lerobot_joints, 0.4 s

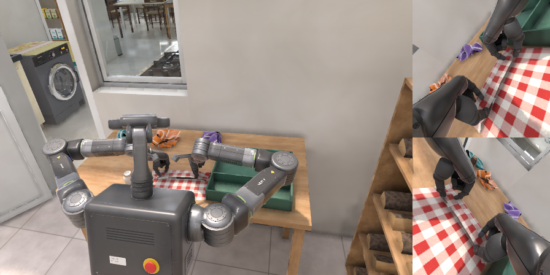R joints 112 38 -83 125 65 -77 61, 492 -48 798, 0 0 -100, 88 47 0, 9, tips 15 29 124, 15 64 125, 6 44 75, -10 41 66, -21 39 60. L joints 119 49 -91 129 69 -69 58, 488 103 795, 0 0 -100, -88 47 0, 10, tips 15 -29 124, 16 -64 125, 6 -44 75, -10 -40 66, -22 -39 60. Torso joints 91. Base. Camera -451 -347 1605, 82 21 -53, 20 -98 -6
{"right_j1.pos": 112.0, "right_j2.pos": 38.4, "right_j3.pos": -82.8, "right_j4.pos": 125.0, "right_j5.pos": 65.3, "right_j6.pos": -76.8, "right_j7.pos": 61.1, "right_grip.pos": 10, "right_thumb_x.pos": 14.8, "right_thumb_y.pos": 29.4, "right_thumb_z.pos": 124.2, "right_index_x.pos": 15.1, "right_index_y.pos": 63.7, "right_index_z.pos": 125.4, "right_middle_x.pos": 6.1, "right_middle_y.pos": 43.7, "right_middle_z.pos": 74.8, "right_ring_x.pos": -9.6, "right_ring_y.pos": 40.5, "right_ring_z.pos": 65.8, "right_little_x.pos": -21.2, "right_little_y.pos": 39.3, "right_little_z.pos": 59.6, "left_j1.pos": 119.2, "left_j2.pos": 49.4, "left_j3.pos": -91.2, "left_j4.pos": 129.1, "left_j5.pos": 68.8, "left_j6.pos": -69.0, "left_j7.pos": 57.6, "left_grip.pos": 10, "left_thumb_x.pos": 15.5, "left_thumb_y.pos": -29.1, "left_thumb_z.pos": 124.1, "left_index_x.pos": 15.6, "left_index_y.pos": -64.4, "left_index_z.pos": 125.0, "left_middle_x.pos": 6.5, "left_middle_y.pos": -43.7, "left_middle_z.pos": 74.7, "left_ring_x.pos": -9.8, "left_ring_y.pos": -40.2, "left_ring_z.pos": 66.1, "left_little_x.pos": -21.5, "left_little_y.pos": -38.9, "left_little_z.pos": 60.0, "t1.pos": 90.7, "forward.pos": 0.0, "left.pos": 0.0, "turn_left.pos": 0.0}

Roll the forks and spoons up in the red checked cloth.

{"right_j1.pos": 111.6, "right_j2.pos": 38.5, "right_j3.pos": -83.0, "right_j4.pos": 126.3, "right_j5.pos": 64.6, "right_j6.pos": -77.1, "right_j7.pos": 62.1, "right_grip.pos": 10, "right_thumb_x.pos": 14.6, "right_thumb_y.pos": 29.2, "right_thumb_z.pos": 124.2, "right_index_x.pos": 15.1, "right_index_y.pos": 63.8, "right_index_z.pos": 125.5, "right_middle_x.pos": 6.0, "right_middle_y.pos": 43.6, "right_middle_z.pos": 74.7, "right_ring_x.pos": -9.7, "right_ring_y.pos": 40.6, "right_ring_z.pos": 65.8, "right_little_x.pos": -21.0, "right_little_y.pos": 39.3, "right_little_z.pos": 59.7, "left_j1.pos": 118.8, "left_j2.pos": 49.6, "left_j3.pos": -91.3, "left_j4.pos": 130.4, "left_j5.pos": 68.0, "left_j6.pos": -69.3, "left_j7.pos": 58.7, "left_grip.pos": 10, "left_thumb_x.pos": 15.4, "left_thumb_y.pos": -29.4, "left_thumb_z.pos": 124.0, "left_index_x.pos": 15.5, "left_index_y.pos": -64.7, "left_index_z.pos": 125.0, "left_middle_x.pos": 6.4, "left_middle_y.pos": -43.6, "left_middle_z.pos": 74.7, "left_ring_x.pos": -10.6, "left_ring_y.pos": -40.2, "left_ring_z.pos": 66.1, "left_little_x.pos": -21.2, "left_little_y.pos": -38.9, "left_little_z.pos": 60.5, "t1.pos": 90.7, "forward.pos": -0.1, "left.pos": 0.0, "turn_left.pos": 0.0}
